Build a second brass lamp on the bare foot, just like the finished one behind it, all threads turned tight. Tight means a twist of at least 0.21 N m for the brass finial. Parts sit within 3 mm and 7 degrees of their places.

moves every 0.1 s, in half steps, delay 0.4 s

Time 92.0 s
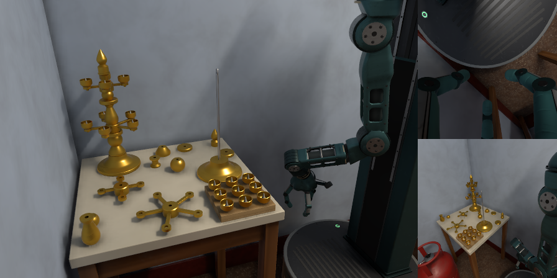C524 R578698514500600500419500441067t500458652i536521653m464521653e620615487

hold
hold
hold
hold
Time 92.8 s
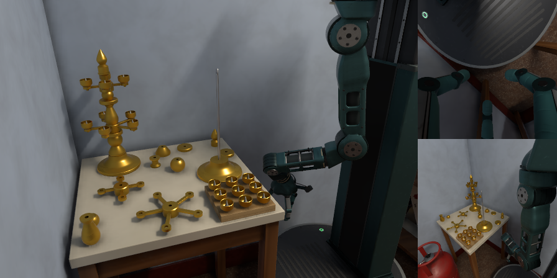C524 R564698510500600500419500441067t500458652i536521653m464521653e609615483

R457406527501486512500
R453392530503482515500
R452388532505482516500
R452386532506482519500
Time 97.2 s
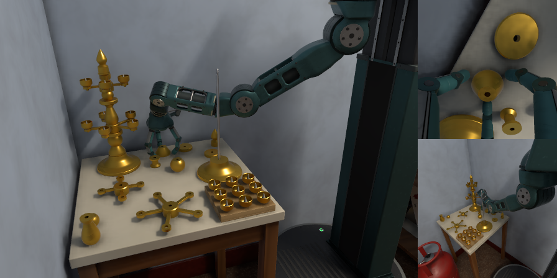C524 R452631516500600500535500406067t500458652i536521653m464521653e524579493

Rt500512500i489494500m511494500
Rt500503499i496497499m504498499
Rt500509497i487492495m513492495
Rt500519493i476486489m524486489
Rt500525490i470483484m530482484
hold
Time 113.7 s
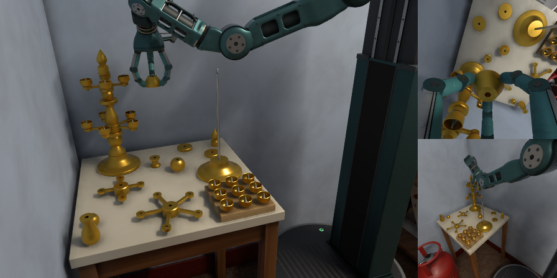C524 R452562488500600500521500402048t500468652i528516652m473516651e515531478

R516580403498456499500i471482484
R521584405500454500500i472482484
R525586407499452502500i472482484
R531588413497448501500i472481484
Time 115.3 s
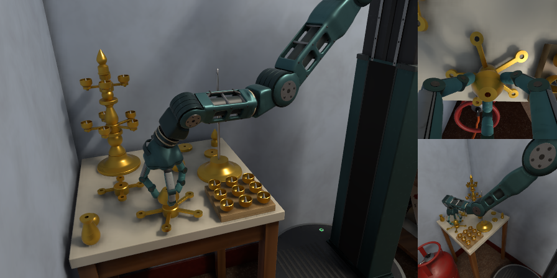C524 R469620426502600501599499484048t500468652i528516651m473516651e542559456

R501508503497500501500i472481484
R502518505496500503500i472481484
R502520505i472481484
R499512502t500523490i472481484
R500506500i472481484
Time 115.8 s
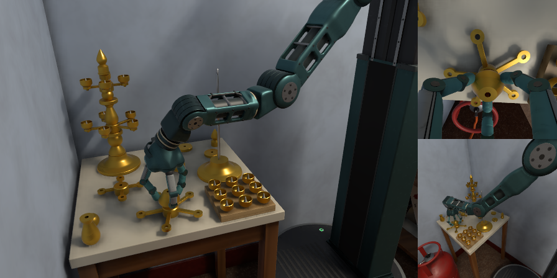C524 R469621425501600500599499484048t500468652i528516651m473516651e542560456

Ri472481484
Ri472481484
Ri472481484
R500500500t500518493i478485490m522487490
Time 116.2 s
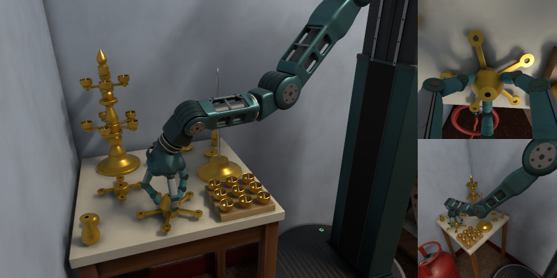C524 R469625426500600499599500484048t500468652i528516651m473516651e543561457

Rt500506498i492495497m508495497
Rt500499500i501500500m499500500
Rt500499500
Rt500499500i501501500m499501500
Rt500498500i501501500m499501500
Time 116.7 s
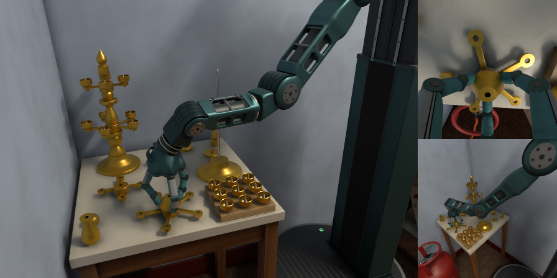C524 R469624426500600499599500484051t500466652i530517652m471517652e543561457

Rt500495500i505503500m495503500
Rt500493500i506503500m494503500
Rt500495500i504502500
hold
Ri501500501m499501501
hold
R500496500
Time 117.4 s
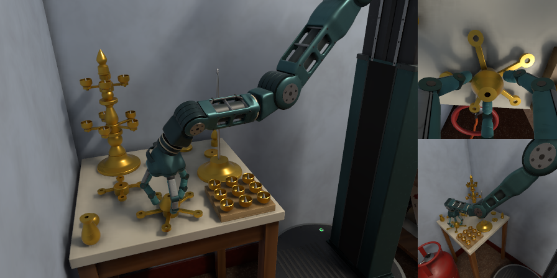C524 R469625426500600499599500484064t500460652i535520652m466520652e543561457

R500478500
R500460500
R500450500
R499452502500502504500
R496462503500502518500
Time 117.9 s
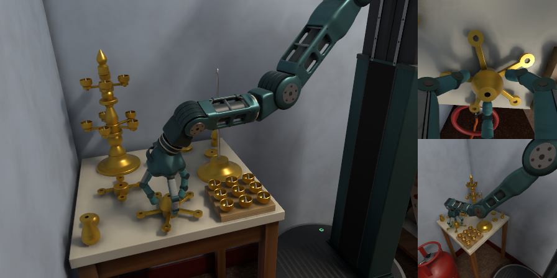C524 R469624426500600499599500484067t500459652i536521653m464521653e543561457

R493474505497500532500
R490486511492498546500
R490492520491496554500
R495500522490492551500
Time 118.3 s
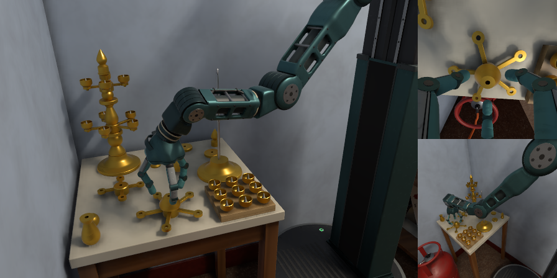C524 R468614426497600499599503483067t500459652i536521653m464521653e545563458

R501506521491488545500
R501508516493488532500
R503508511494492520500
R502504505497496510500
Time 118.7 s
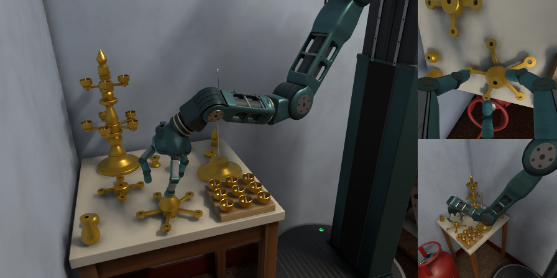C524 R466611429462592492592537485067t500458652i536521653m464521653e559574465

hold
hold
R500502500500500500500t500488501i491495500m489506500
Rt500478500i491495501m484509501
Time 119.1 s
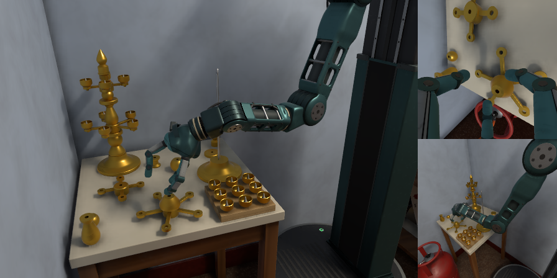C524 R466612431448584486585551489067t500458652i536521653m464521653e568579471

R500500500t500480500i491495501m484509500
Rt500486500i490494500m486508499
Rt500491500i490494499
Rt500492500i493496499
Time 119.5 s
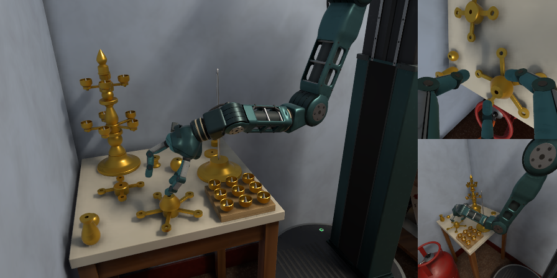C524 R466612432447584486585551489077t500447653i530518653m455526653e568579471

Rt500492500
Rt500493500
Rt500494500
hold
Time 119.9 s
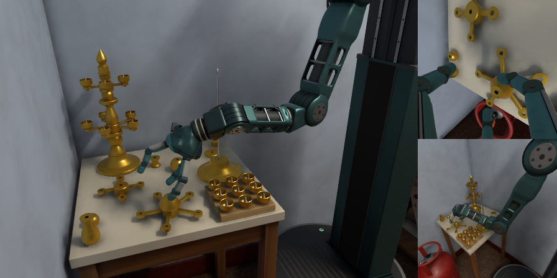C524 R466612431447584486585551489090t500431653i520511653m442533653e568579471

Rt500499500
hold
R500502500
R500516500
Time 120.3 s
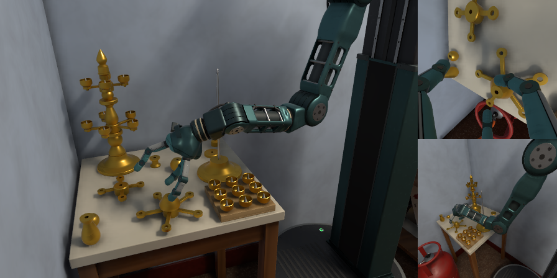C524 R466612431447584486585551489095t500422653i519511653m442534652e568579471

R500532500
R500546500
R501548503
R501538503
R500524500
R498512499
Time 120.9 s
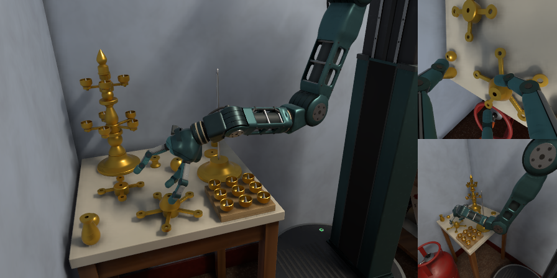C524 R466617431448584486585551489095t500422653i519511653m442534652e568579471

R500504500
hold
hold
Ri492496500m510494500
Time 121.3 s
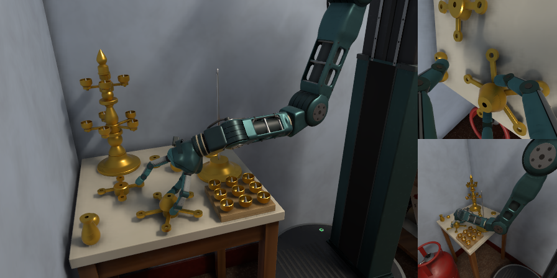C524 R466624432448584486585551489095t500422653i519511653m442534652e568579471

Ri493496501m511494500
Ri492496500m509495500
Ri491495498m507496500
Ri489494496m510494500
Ri489494495m514492499
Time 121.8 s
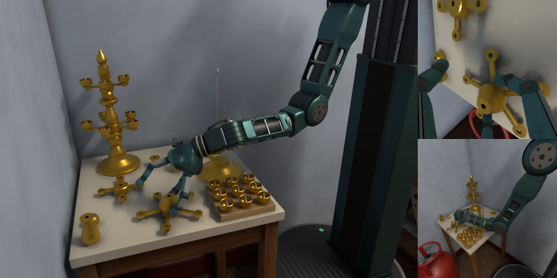C524 R466624432448584486585551489088t500422653i516509653m447531653e568579471

Rm516491499
Ri491495496
hold
hold
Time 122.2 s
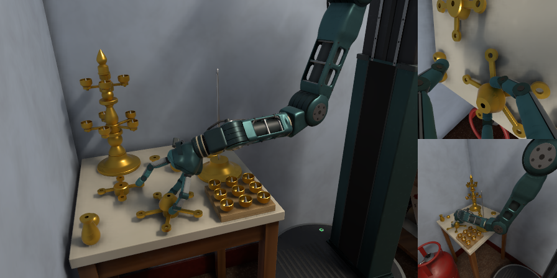C524 R466624432448584486585551489083t500423653i511506654m449529652e568579471

R500492500
R500486500
R500482500
R500482500
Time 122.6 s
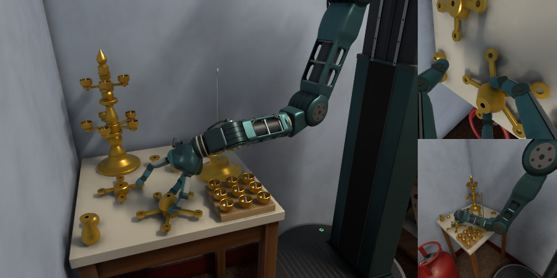C524 R466624432448584486585551489082t500423653i511506654m450529652e568579471

R500486500
hold
hold
hold
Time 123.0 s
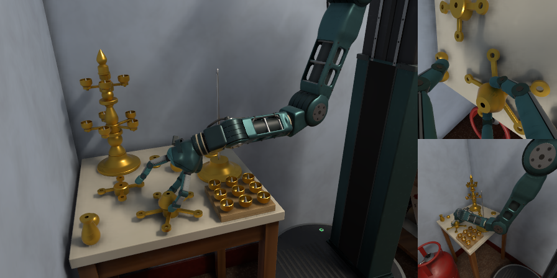C524 R466622432448584486585551489082t500423653i511507655m450529652e568579471

R500482513500508500500
R498460530500516500500
R498432553500526500500
R498412571500534500500
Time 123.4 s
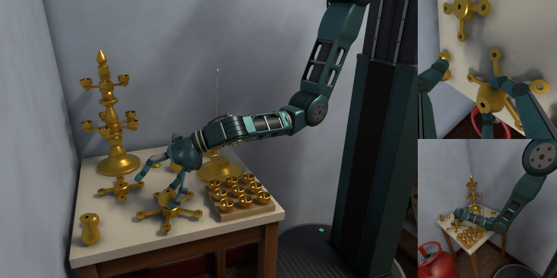C524 R466620432447584486585551489082t500423653i511507655m450529652e568579471

R500400579500538500500
R503396582500538500500
R506398580503536499500
R510396581503536499500
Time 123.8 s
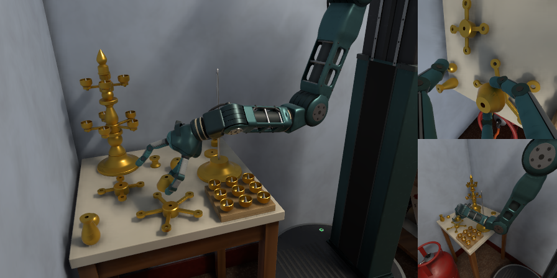C524 R465608442446584495582551475082t500423653i511507655m450529652e568579472

R514396582503536499500
R520398580500534500500
R523396579500534500500
R530396578502534501500
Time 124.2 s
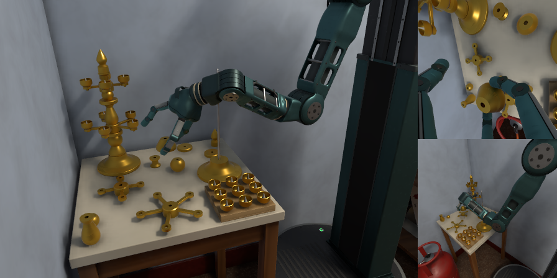C524 R467585461447584511571551453082t500423653i511507655m450529652e563578471

R540398575503536499500
R553402568501536498500
R569408558501536498500
R584418547502534501500
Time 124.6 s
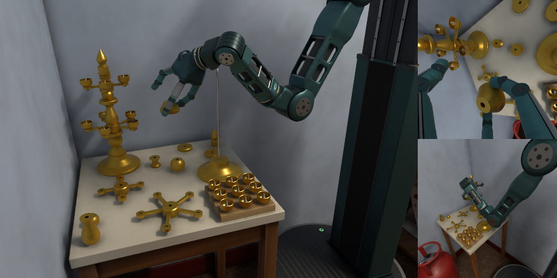C524 R471566475450584522560552439082t500423653i511507655m450529652e555573470

R593436529502530501500
R590454512503524499500
R573472502501516498500
R550486499501510498500
